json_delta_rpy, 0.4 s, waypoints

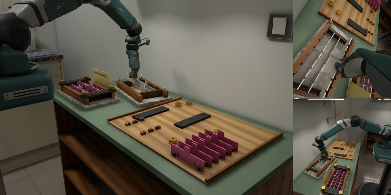R 639 227 924, 10 50 -86, -42 -77 -49, 0, tips 36 57 115, 20 44 118, 5 40 110. Base. Camera -95 -826 1254, 58 74 -33, 78 -62 -1

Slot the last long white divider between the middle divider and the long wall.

{"arm": {"position": {"x": 0.0, "y": 0.0, "z": -10.0}, "rotation": {"roll": 0.1, "pitch": -0.3, "yaw": -0.2}, "thumb": {"thumb_x": -6.7, "thumb_y": 3.5, "thumb_z": -1.0}, "index": {"index_x": 0.0, "index_y": -2.8, "index_z": -1.7}, "middle": {"middle_x": -0.3, "middle_y": -0.4, "middle_z": 0.4}}}
